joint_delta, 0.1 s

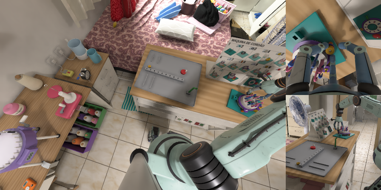R joints 43 64 44 8 65 30, 494 -475 63, 4 0 -100, 25 -97 1, 37, tips 0 -24 146, 21 12 146, -28 13 149. Torso joints 280. Base. Camera 26 225 704, 35 10 -93, 26 -96 0

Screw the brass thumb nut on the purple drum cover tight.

R486538419495541521496t500500500i500500500m507498497 B500500500
